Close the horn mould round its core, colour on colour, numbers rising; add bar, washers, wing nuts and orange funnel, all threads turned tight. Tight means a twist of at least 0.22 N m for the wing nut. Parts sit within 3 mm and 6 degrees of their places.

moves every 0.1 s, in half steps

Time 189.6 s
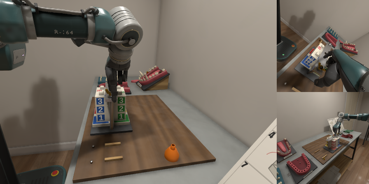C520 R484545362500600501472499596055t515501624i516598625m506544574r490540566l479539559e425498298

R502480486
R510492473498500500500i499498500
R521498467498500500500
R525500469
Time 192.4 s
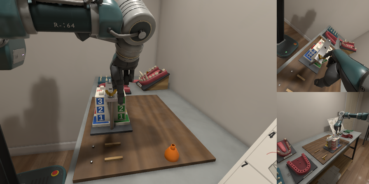C520 R490543351500600500471500596056t515501624i516600624m506544574r490540566l479539559e426497299

R497498469i497494500
R486498472i499493501
R477498478i501492502
R470500487i502492502
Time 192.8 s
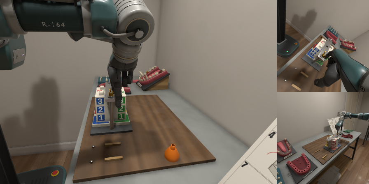C520 R489543346500600500472500596055t515501624i512597624m506544574r490540566l479539559e423498296

R466500499i503493502
R468500511i503495501
R474500522i503498501
R484500528i503501500
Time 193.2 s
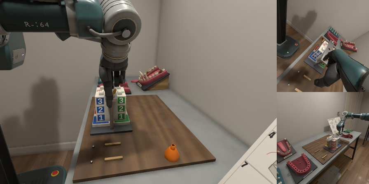C520 R483543347500600500473500596050t515501624i514588626m506544574r490540566l479539559e419499294

R495500530i502504500
R506500529i501506499
R514498524i500507499
R524498518i499509499
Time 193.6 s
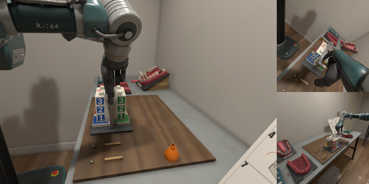C520 R484543352500600500472500596051t515501624i518589626m506544574r490540566l479539559e422499296

R529498506i498508499
R531498497
R525498484
R516498476i497499500
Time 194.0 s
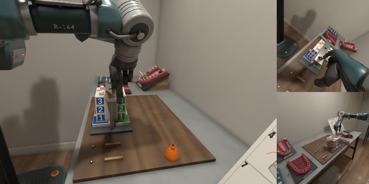C520 R489543353500600500471500596055t515501624i517598625m506544574r490540566l479539559e426498299

R505498470i497496500
R495498469i497494500
R484498473i498492501
R475498480i500492501
